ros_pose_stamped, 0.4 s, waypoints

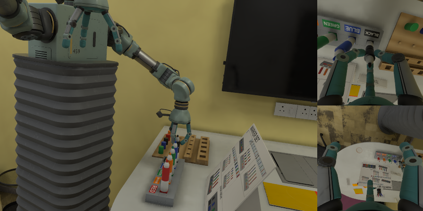R 377 -242 517, 0 0 -100, 0 100 0, 142, tips 0 -82 147, 71 41 147, -71 41 147. L 451 227 127, 0 0 -100, -89 46 0, 25, tips 0 19 147, 18 -11 147, -18 -10 147. Base. Camera 957 -818 534, -50 84 -21, 85 52 9
right_pose: {position: {x: 0.3772, y: -0.2425, z: 0.5165}, orientation: {x: 0.000, y: -1.000, z: 0.000, w: 0.001}}
right_gripper: {position: 0.1421}
right_thumb: {thumb_x: 0.0000, thumb_y: -0.0818, thumb_z: 0.1467}
right_index: {index_x: 0.0707, index_y: 0.0408, index_z: 0.1467}
right_middle: {middle_x: -0.0707, middle_y: 0.0408, middle_z: 0.1467}
left_pose: {position: {x: 0.4510, y: 0.2274, z: 0.1272}, orientation: {x: 0.517, y: -0.856, z: 0.000, w: 0.002}}
left_gripper: {position: 0.0247}
left_thumb: {thumb_x: 0.0000, thumb_y: 0.0195, thumb_z: 0.1466}
left_index: {index_x: 0.0184, index_y: -0.0106, index_z: 0.1468}
left_middle: {middle_x: -0.0176, middle_y: -0.0101, middle_z: 0.1472}
base: {forward: 0.0000, left: 0.0000, turn_left: 0.000}

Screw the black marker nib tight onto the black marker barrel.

right_pose: {position: {x: 0.3774, y: -0.2423, z: 0.5165}, orientation: {x: 0.000, y: -1.000, z: 0.001, w: 0.001}}
left_pose: {position: {x: 0.4513, y: 0.2272, z: 0.1265}, orientation: {x: 0.223, y: -0.975, z: -0.001, w: -0.001}}
left_gripper: {position: 0.0075}
left_thumb: {thumb_x: 0.0000, thumb_y: 0.0120, thumb_z: 0.1441}
left_index: {index_x: 0.0084, index_y: -0.0045, index_z: 0.1424}
left_middle: {middle_x: -0.0065, middle_y: -0.0040, middle_z: 0.1421}
base: {forward: 0.0004, left: -0.0003, turn_left: -0.001}
